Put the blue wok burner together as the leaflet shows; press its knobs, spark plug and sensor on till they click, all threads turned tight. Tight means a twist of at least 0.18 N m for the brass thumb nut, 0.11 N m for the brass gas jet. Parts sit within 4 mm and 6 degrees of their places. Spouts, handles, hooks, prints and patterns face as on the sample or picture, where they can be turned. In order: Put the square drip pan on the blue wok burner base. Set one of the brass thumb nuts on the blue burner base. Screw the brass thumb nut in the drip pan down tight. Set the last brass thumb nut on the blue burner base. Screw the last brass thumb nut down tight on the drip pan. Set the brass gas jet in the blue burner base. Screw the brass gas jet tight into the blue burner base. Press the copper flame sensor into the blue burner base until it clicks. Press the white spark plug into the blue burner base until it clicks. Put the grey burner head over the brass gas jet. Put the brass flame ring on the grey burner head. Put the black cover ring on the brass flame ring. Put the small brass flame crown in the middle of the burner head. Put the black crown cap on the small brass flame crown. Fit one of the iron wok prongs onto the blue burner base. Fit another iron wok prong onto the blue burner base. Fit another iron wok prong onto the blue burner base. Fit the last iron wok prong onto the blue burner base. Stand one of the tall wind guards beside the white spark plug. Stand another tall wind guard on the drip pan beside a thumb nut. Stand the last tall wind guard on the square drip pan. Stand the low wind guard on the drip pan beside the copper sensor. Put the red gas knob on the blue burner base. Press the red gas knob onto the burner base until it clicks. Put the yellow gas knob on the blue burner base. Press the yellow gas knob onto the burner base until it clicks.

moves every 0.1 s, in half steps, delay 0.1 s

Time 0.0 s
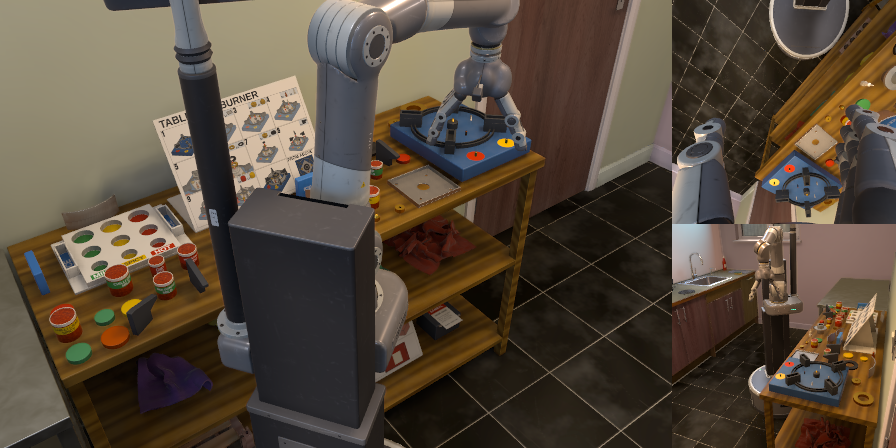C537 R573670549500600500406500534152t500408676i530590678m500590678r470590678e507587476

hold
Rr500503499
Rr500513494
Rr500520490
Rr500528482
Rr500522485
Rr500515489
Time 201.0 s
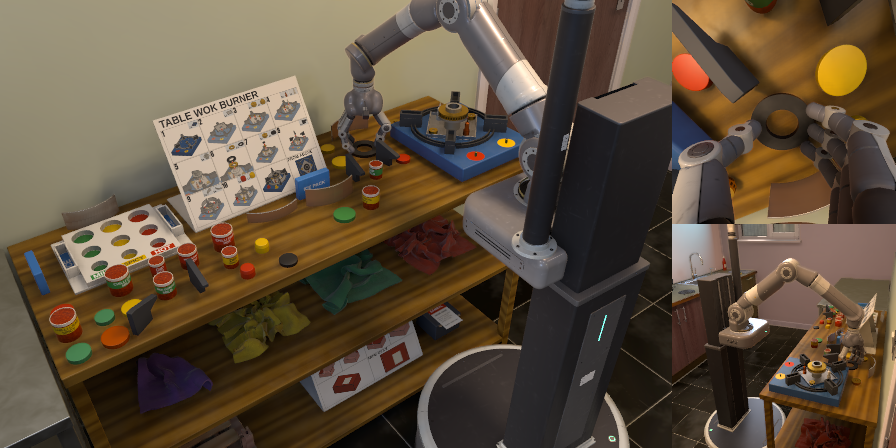C537 R515744674499600500400499500063t500458676i530538678m500544678r470537678e571622611

Rt500520495i500493498m500488498r500495498
Rt500520495
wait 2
R501482498
R500458500
R500432500
R504418499
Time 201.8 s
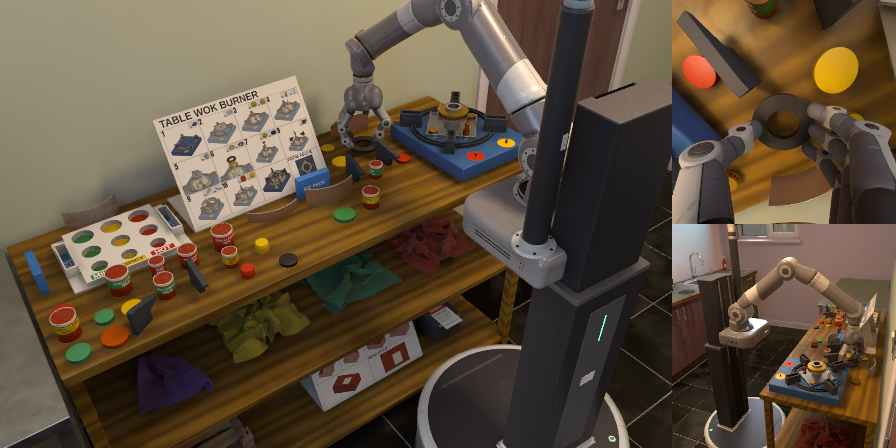C537 R515738674499600500400499500063t500458676i530539678m500545678r470538678e572621610

R516414503500496500500
R532420506500494500500
R556434507498490499500
R577448509498486499500
R591462511500484500500
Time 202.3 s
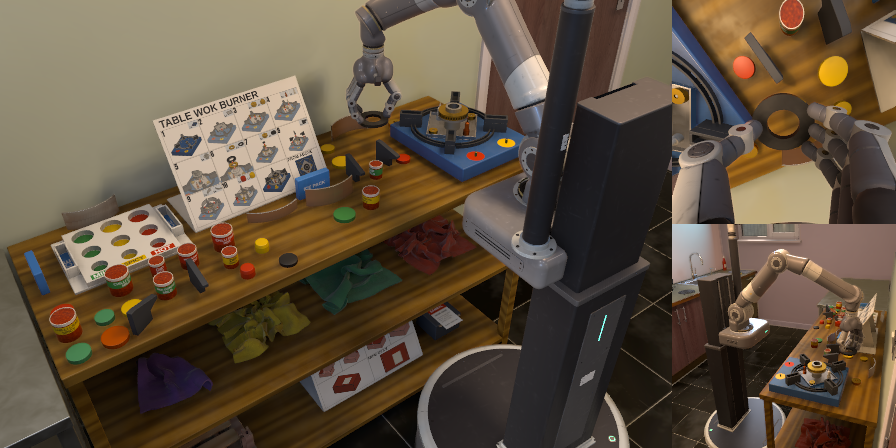C537 R524718675499600500400499494063t500458676i530539678m500545678r470538678e580611604

R597468511500482500500e546468479
R599472511498482499500
R599472511499482498500
R598474513501482498500
R599474511500482500500
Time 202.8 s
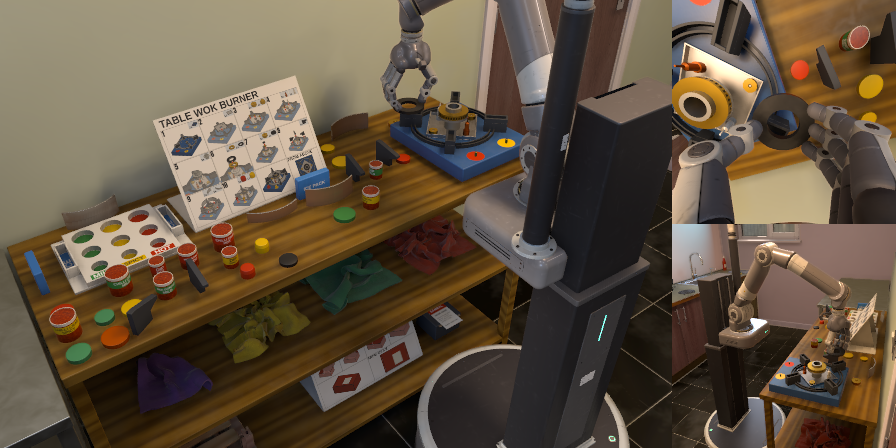C537 R551709678499600500403499476063t500458676i530539678m500545678r470538678e594602598

R597476511498484499500
R595480512499484498500
R586492512501484498500
R577506509500486500500
R550522507500492500500
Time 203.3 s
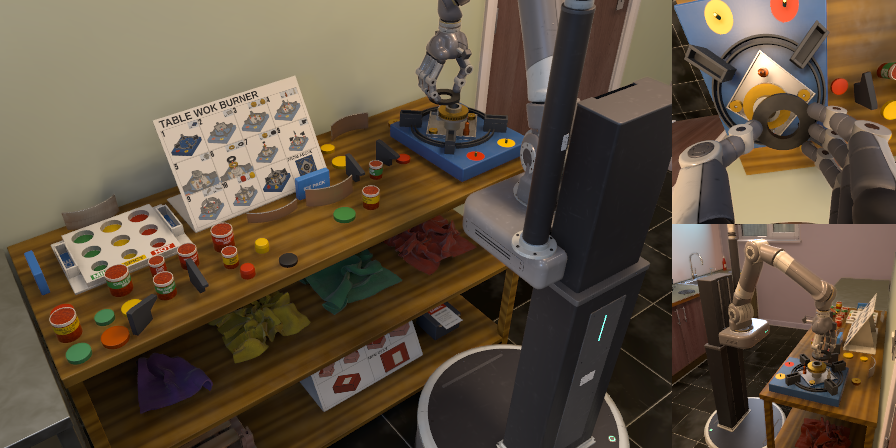C537 R577706680498600500408499461063t500458676i530539678m500545678r470538678e605598594

R524530503499496498500
R506522500
hold
hold
hold
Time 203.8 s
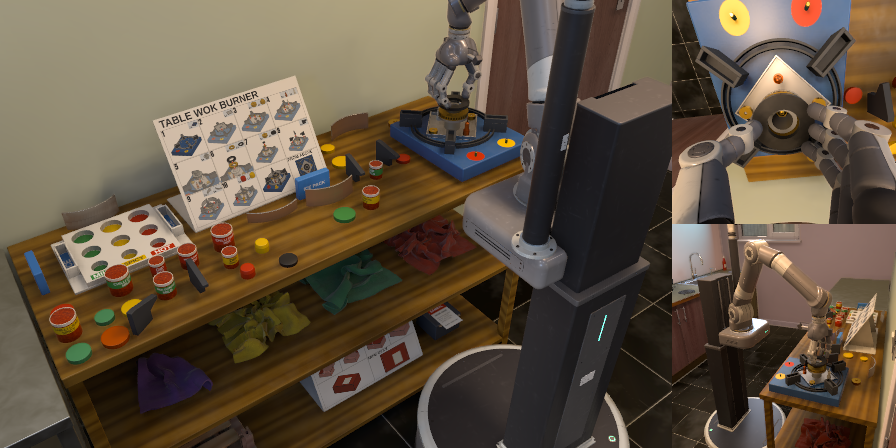C537 R582710681499600499409499458063t500458676i530539678m500545678r470538678e607599595

hold
R499502502
R501506502
R501508502
R500508500
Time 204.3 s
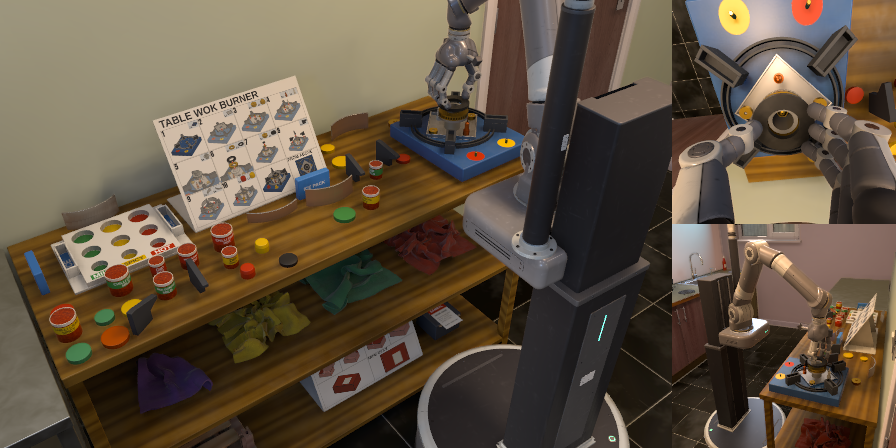C537 R582712681499600499409499458063t500458676i530539678m500545678r470538678e607599596

R500506500
R500506500
R500508500
R501508498
R501508498501500502500
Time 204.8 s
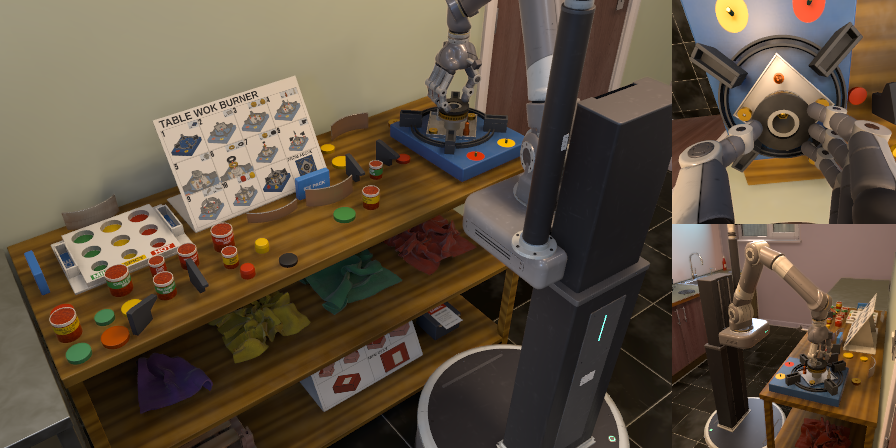C537 R582714681499600499409499458063t500458676i530539678m500545678r470538678e607600597

R500506500
R500502500
hold
hold
R500500500t500517496i500493498m500488498r500494499
Rt500509498i500498499m500492499r500499499
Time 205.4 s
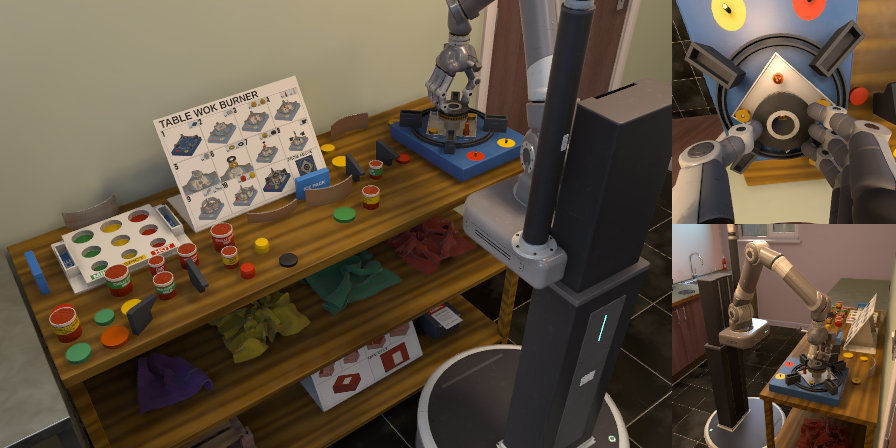C537 R582715681498600500409499458063t500458676i530539678m500545678r470538678e607600597

R500498500t500499500i500503500m500497500r500504500
Rt500496500i500505500m500499499r500506500
Rt500495500i500505500
R500498500t500495500i500503500m500499499
R500490500t500498500m500499500
R500480500
R501476498
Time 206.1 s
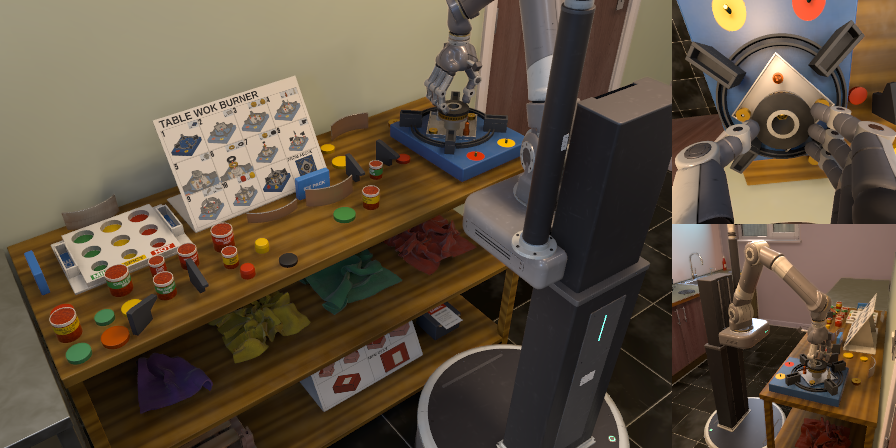C537 R582715681498600500409498458066t500454676i530543678m500544678r470543678e607599597

R500480500
R500490500
hold
hold
Rt500498501i500504501m500503501r500504501
Rt500486504i500519502m500514503r500521502
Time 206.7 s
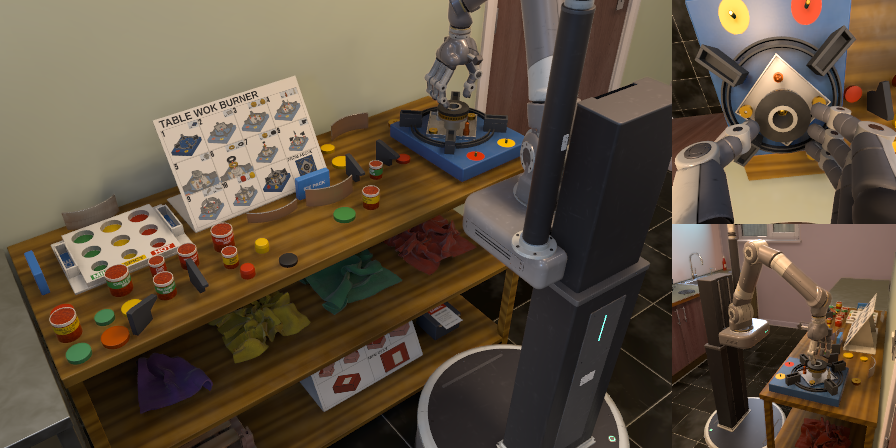C537 R582710681498600500409498458066t500454676i530543678m500543678r470543678e607598595

Rt500470504i500555495m500530503r500547499
Rt500460500i500563488m500540500r500566486
Ri500558479m500534497r500559479
Rt500481497i500528486r500529486
Rt500489497i500515489r500516489
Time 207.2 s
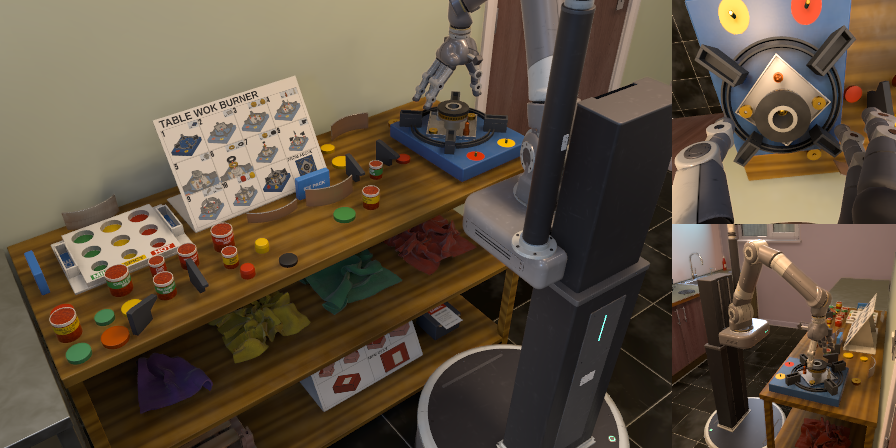C537 R582710681498600500409498458147t500416678i530613666m500586679r470614666e607598595

Rt500493498i500509493r500508493
hold
R492500506t500506499m500492500
R476500516t500511500m500488500
R454502528499498498500t500511500m500489500
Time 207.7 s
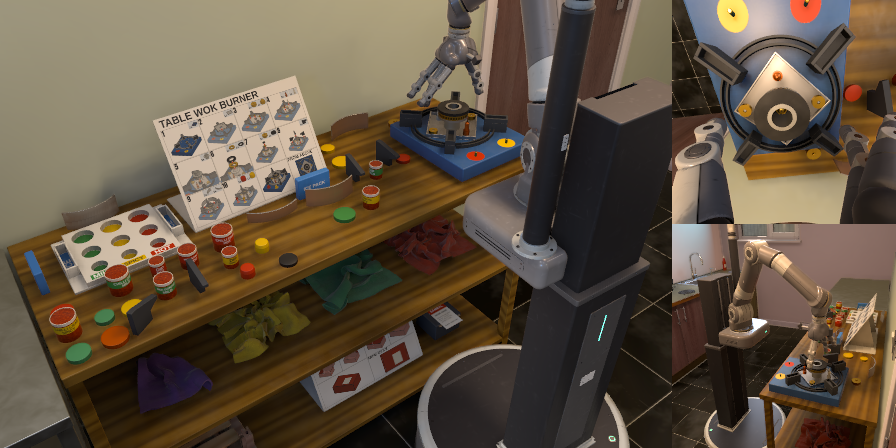C537 R580710682498600500409498458150t500412677i530625657m500586679r470624657e607599596

R433504540499494498500t500509499m500490499
R420504549501494498500t500508499m500489499
R417504552502494501500t500507500m500489500
R415504551502494501500t500507500m500488500
R418508550502494499500t500507500m500487500
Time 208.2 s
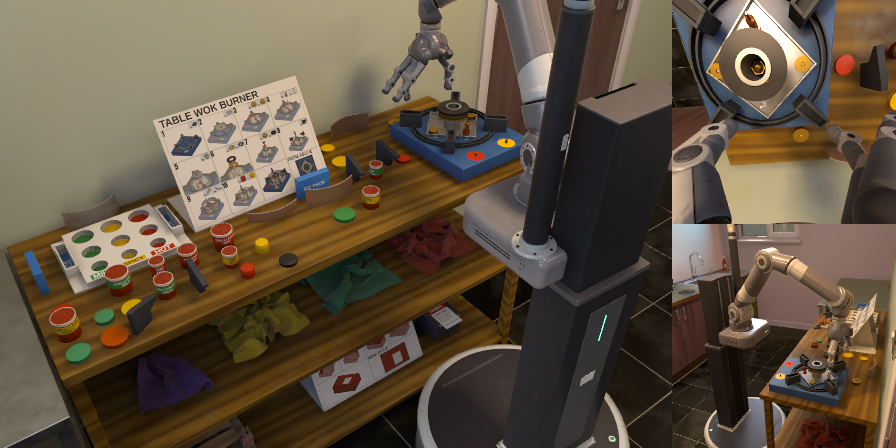C537 R563711693500600499411499455121t500424676i530624657m500569678r470624657e599608608

R423516547502494501500t500507500m500488500
R432526544500496500500t500508499m500488500
R447538536502496501500t500508499m500488499
R461554524t500509500m500488495
R479560513502498501500t500509500m500488490
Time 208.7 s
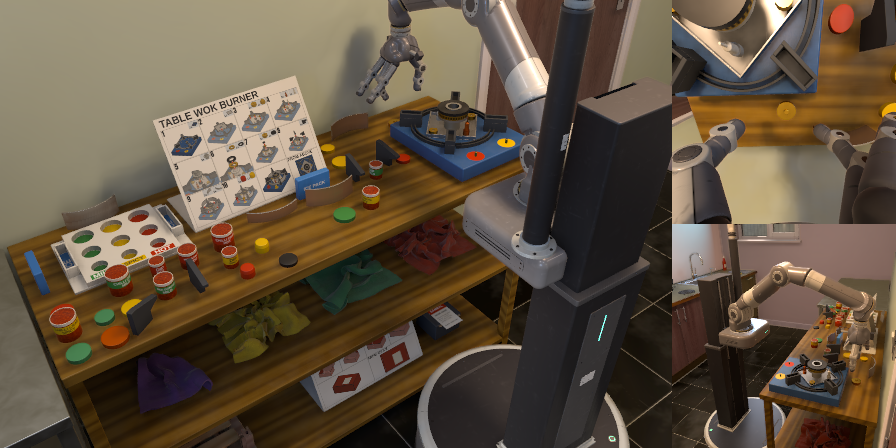C537 R544717706501600499413500451094t500434676i530624657m500551678r470624657e587624621

R494564505t500510500m500486483
R499558502t500510500m500493490
R501548498t500510500m500497493
R501532498t500511493m500499497
Rt500512489
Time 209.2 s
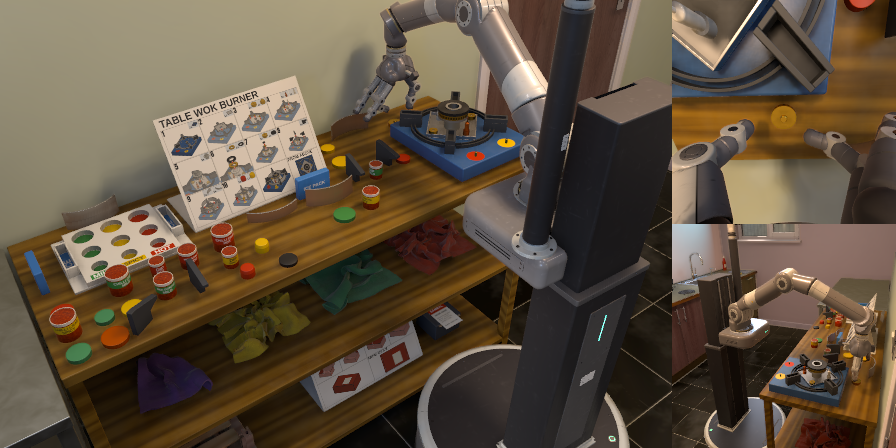C537 R541734707501600499413500450063t500448676i530624657m500535662r470624657e585631625

Rt500512485
Rt500510492m500497499
R500500500t500507500i500498502m500491497r500496504
Rt500499499i500500499m500501500r500501500
Rt500500495m500502501
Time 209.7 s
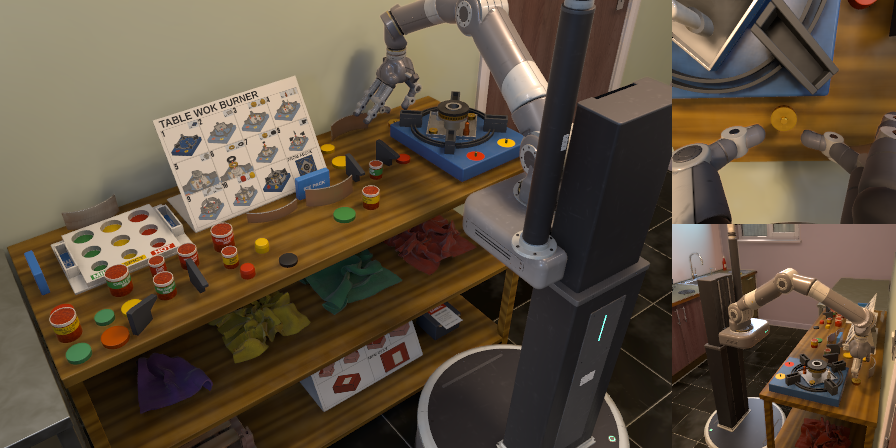C537 R541735707500600500414500450041t500464664i530624658m500529659r470624658e585631625

Rt500500495m500503501
Rt500500496i500505496m500502500
Rt500500499i500505496m500501500
hold
Ri500503497
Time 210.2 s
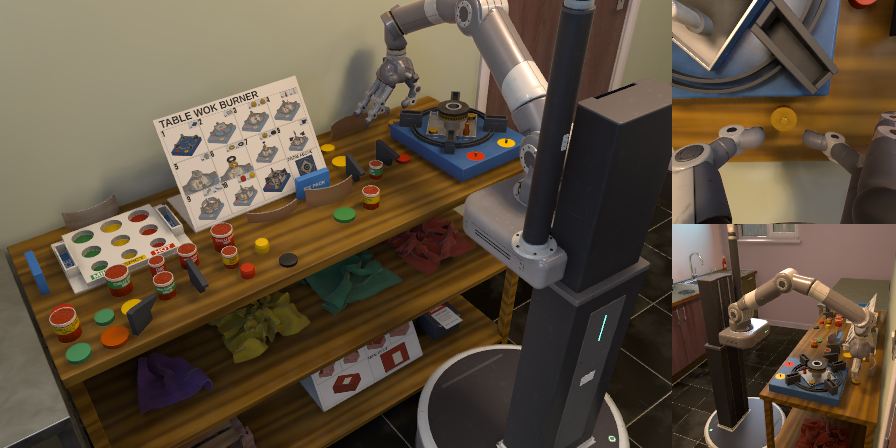C537 R541735707500600500414500450045t500464658i530623659m500533660r470624658e585631625

hold
hold
R499512502500492500500
R499528502500484500500
R499544502500486500500
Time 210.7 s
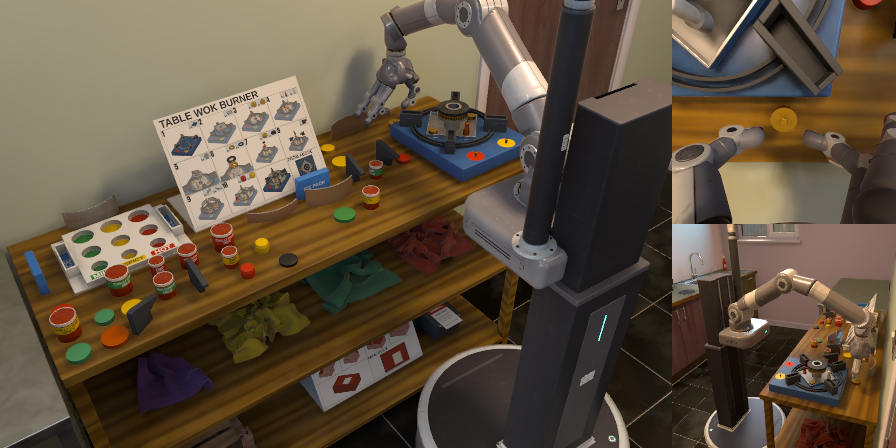C537 R541736707500600500416500446045t500464658i530625657m500533660r470624658e585632626

R499552502
R500548500
R500534500
R501516498
R500504500
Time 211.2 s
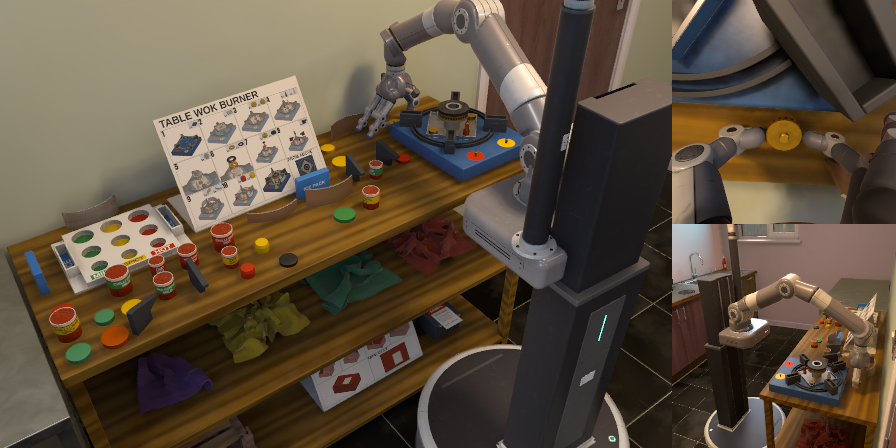C537 R541748708501600500418500443045t500464658i530625657m500533660r470624658e584637629

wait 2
Rt500503500m500496500
Rt500510500m500489500
Rt500510500
Rt500502500m500499500r500501499
Rt500502498i500496503m500496497r500499501
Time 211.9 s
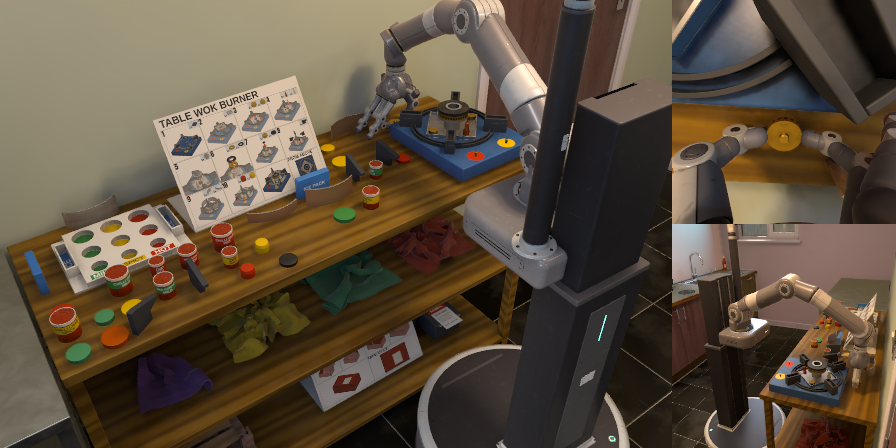C537 R541748708500600500418500443039t500468659i530625657m500530662r470624658e584637629

Rt500505497i500493506m500491495r500495504
Rt500506497i500493506m500489495r500491507
Rt500507497i500492506r500491507
Ri500492506r500492506
Ri500492506r500492505
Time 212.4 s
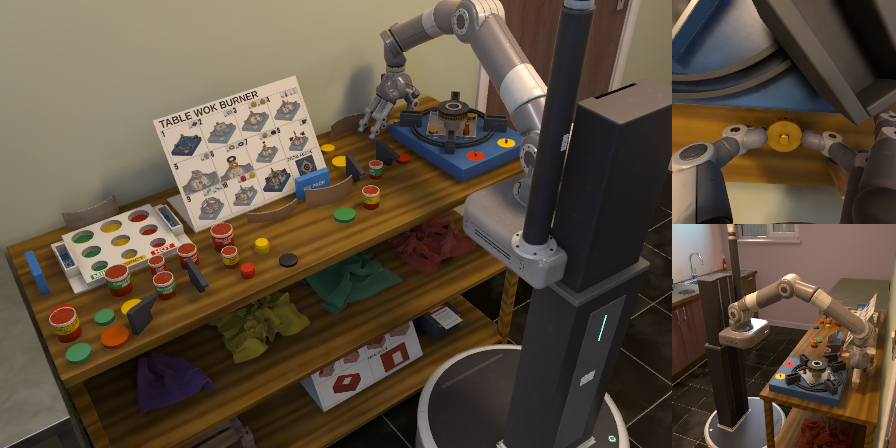C537 R541748708500600500418500443038t500468658i530616664m500530660r470615665e584637629

Ri500492505r500492505
R500496500t500506498i500492505r500492505
R500480500i500492505r500492505
R500460500i500492505r500492505
R500438500i500492504
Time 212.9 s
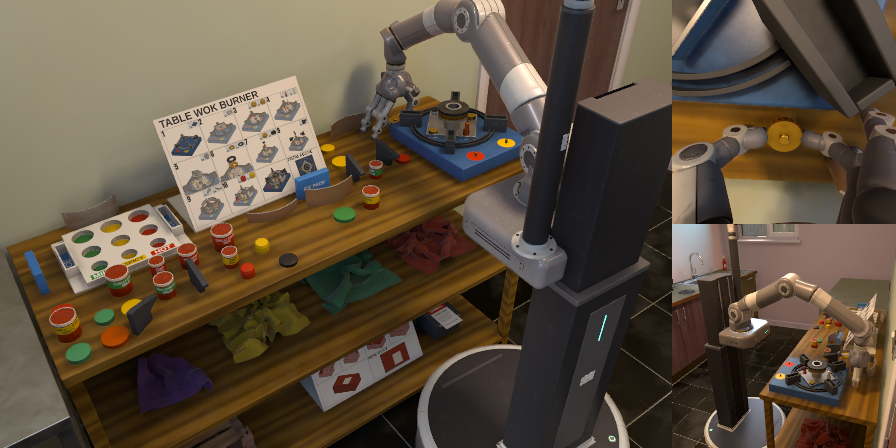C537 R541745708500600500418500443038t500468658i530604672m500530660r470603673e584637629

R501422498
R500416500i500496502r500499500
R505418497i500496502
R518424489
R536430478r500498501
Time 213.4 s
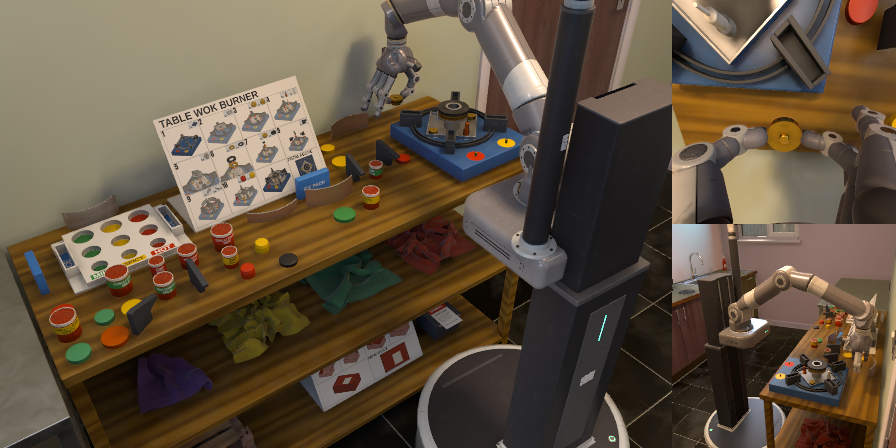C537 R542724707500600500418500443038t500468658i530596676m500530660r470599675e586628624

R557448465
R572466455r500497501
R580480451
R583486448498502499500
R583490448r500498500
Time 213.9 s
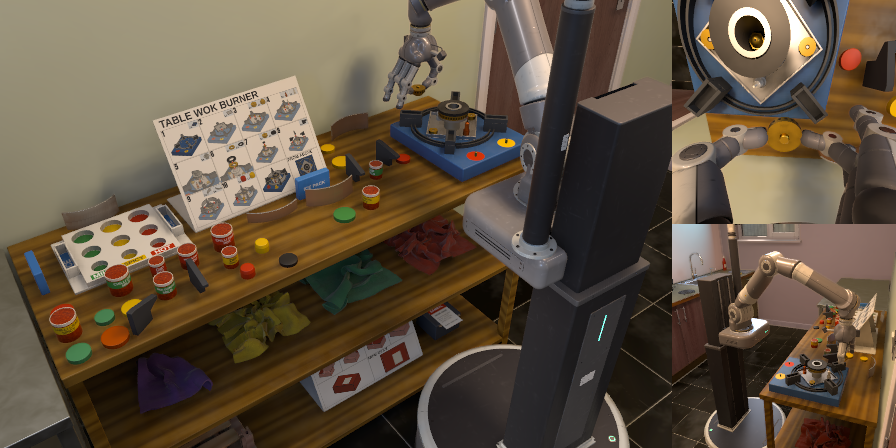C537 R559714696500600501418500443038t500468658i530595677m500530660r470596676e596612612

R582492450
R578494451
R570498457
R549510469
R529518482
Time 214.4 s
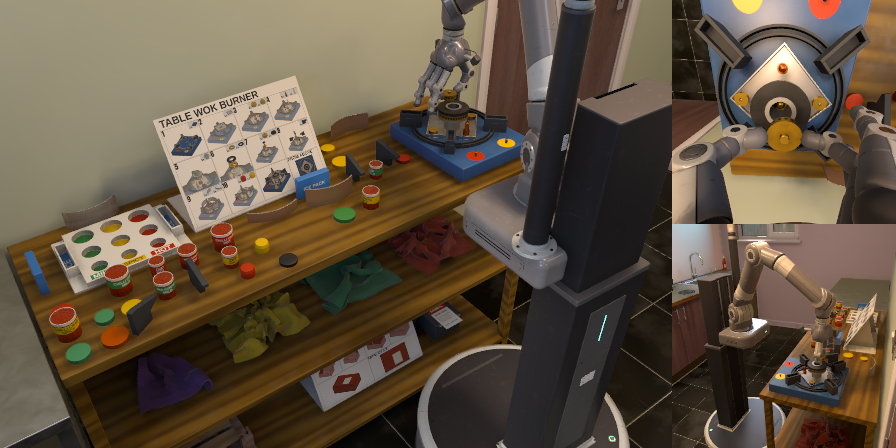C537 R580712682500600500418500443038t500468658i530595677m500530660r470594676e607600599

R512514493
hold
R500498500
hold
R500500500
R500504500
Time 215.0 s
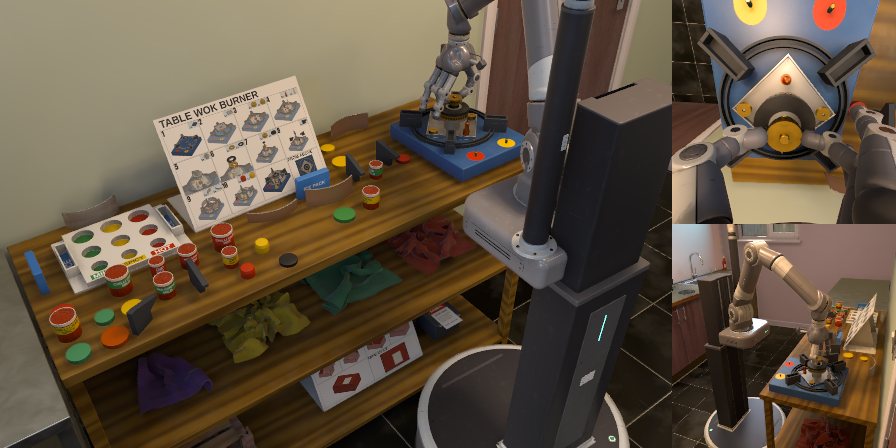C537 R582715681500600500418500443038t500468658i530595677m500530660r470594676e608600598

R499506502
R499508502
R500508500
R501510498
R500508500
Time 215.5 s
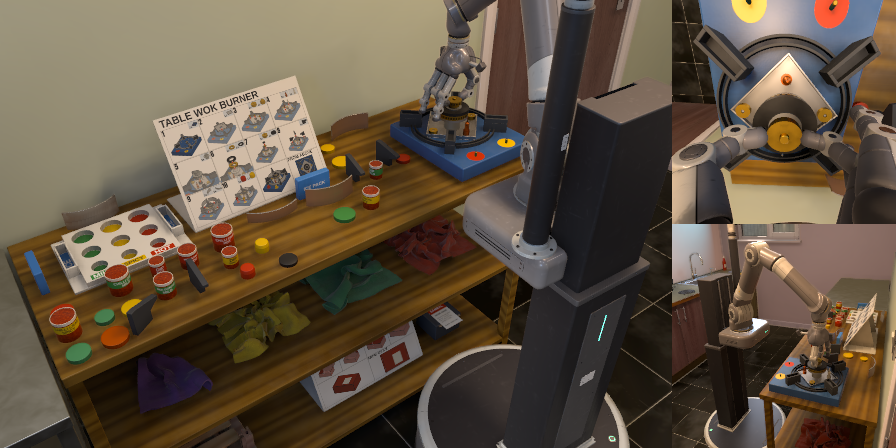C537 R582717681500600500418500443038t500468658i530595677m500530660r470594676e608600599

R500508500
R500508500
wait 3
Rt500503499m500495498
Rt500499500m500499500
R500498500t500498500m500501500
Rt500498500m500502500
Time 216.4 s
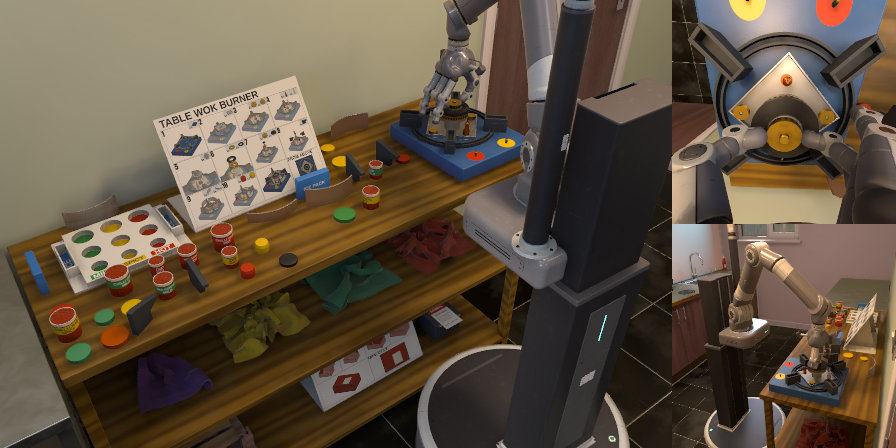C537 R582719681500600500418500443041t500467658i530595677m500531660r470594676e608601599

hold
R500496500t500499500i500502499r500502499
R500484500i500504498r500504498
R500472500
R500466500i500513493r500512494
R500470500i500518489r500515492
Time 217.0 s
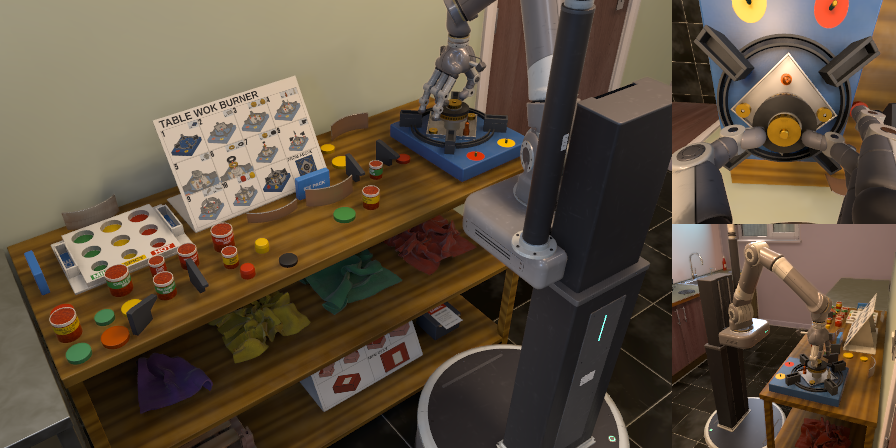C537 R582715681500600500418500443043t500466658i530597675m500532660r470597675e608600598

R500482500i500519488r500520488
Ri500515489r500513491
Ri500511492r500511492
Ri500507494r500508494
R499498498t500499500m500501500r500505496
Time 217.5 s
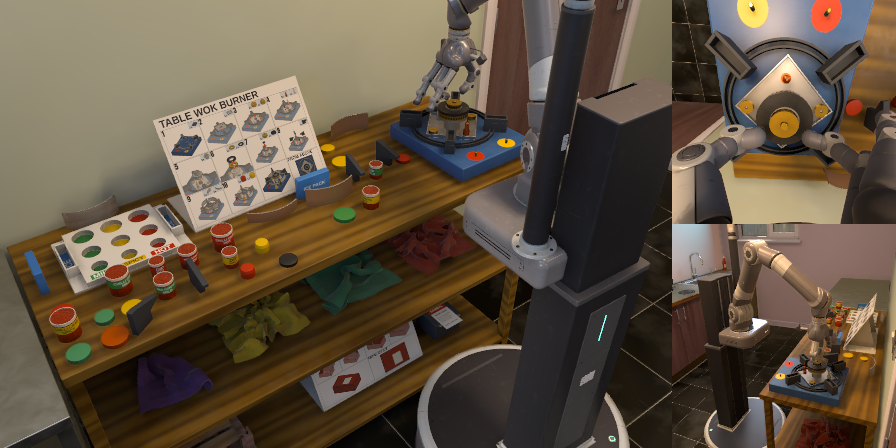C537 R582711681500600500418500443043t500466658i530620661m500532660r470618662e608599596

R493486489i500502498r500504497
R480474475500498500500
R460480452500494500500
R444494431500492500500
R434506421500490500500
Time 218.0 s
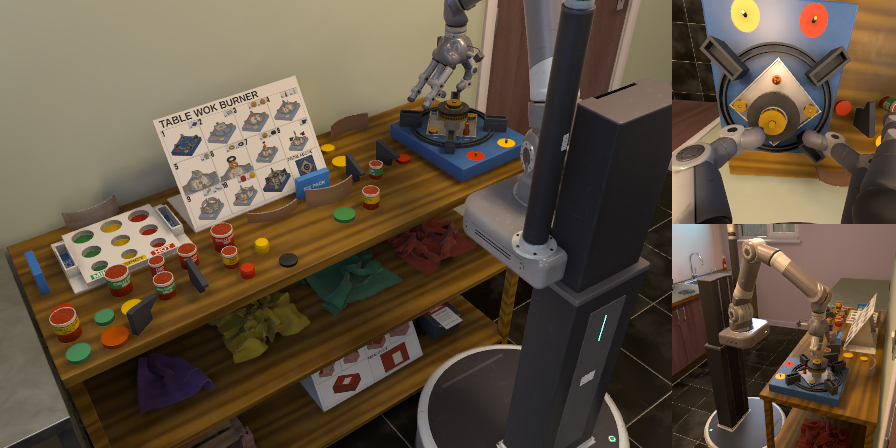C537 R578708675500600500419500442045t500465658i530624657m500533660r470625657e608596591

R433514419500488500500
R433518419498488499500
R433516417498490499500
R433516417499490502500
R433516419499490502500
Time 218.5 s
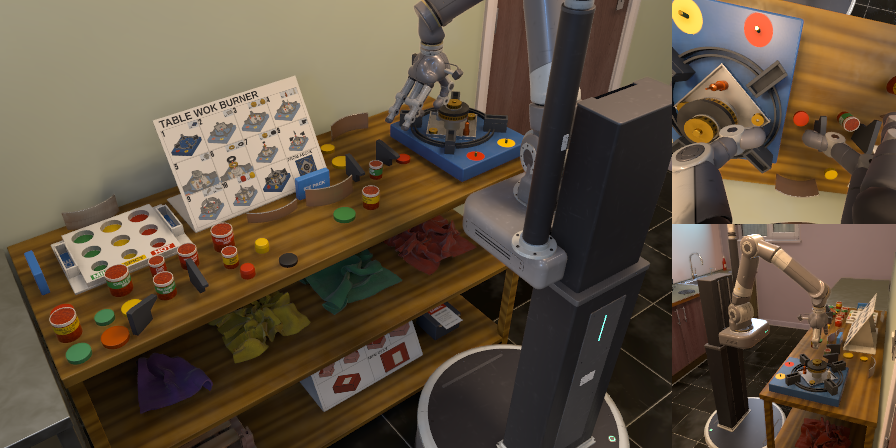C537 R559711653501600500425501434045t500465658i530624657m500533660r470625657e604593581

R433518419498490501500
R433518419498490499500
R433518417500488500500
R433516419499488502500
R433516419499490502500
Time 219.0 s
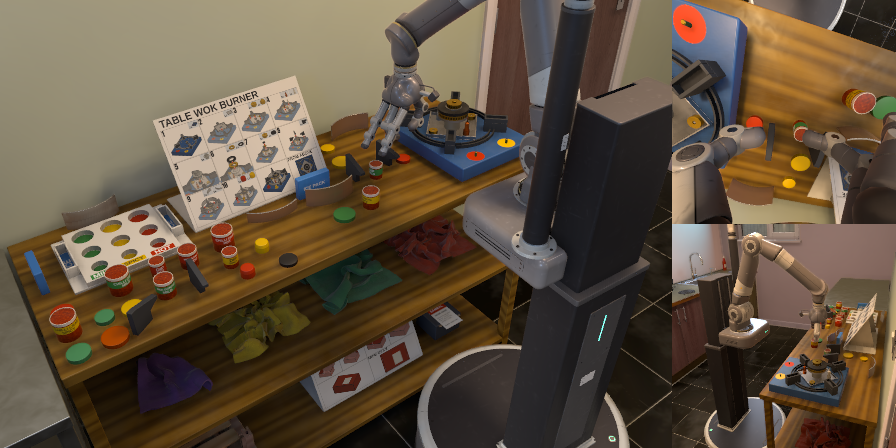C537 R540716631501600500432501426045t500465658i530624657m500533660r470625657e600592576

R433518419499490502500
R433518419499490502500
R433518419498490499500
R433516419500488500500
R433516419499488502500
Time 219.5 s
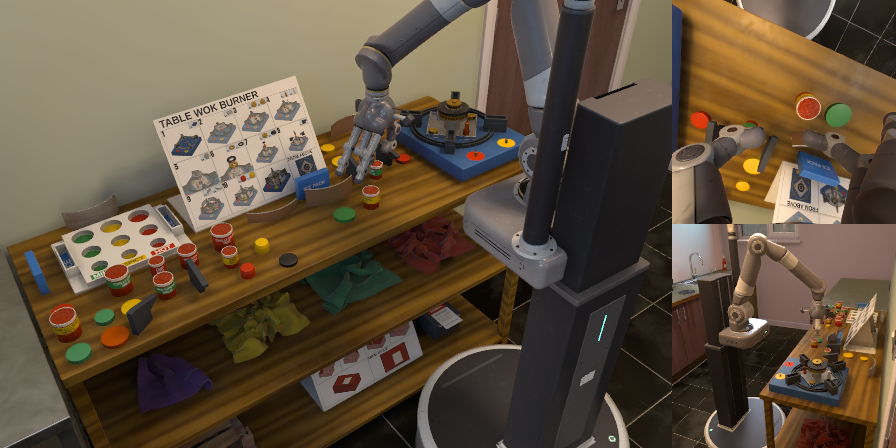C537 R521721609501600500440500420045t500465658i530624657m500533660r470625657e592593575

R433516417499490502500
R433518417499490502500
R433518419499488502500
R435518419499488502500
R435516419499490502500
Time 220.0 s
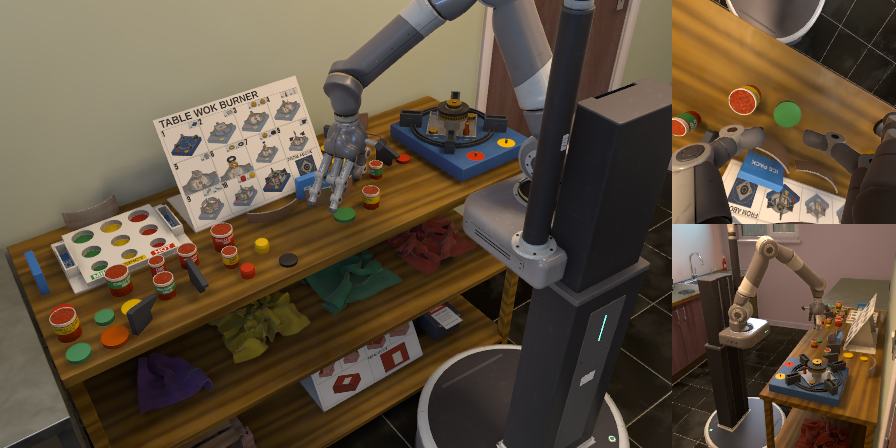C537 R502726586501600500448500414045t500465658i530624657m500533660r470625657e580598576

R433516419499490502500e441524486
R433518419499490502500e438528483
R433518419500490500500e441532482
R435518419499490502500
R437516420499488502500
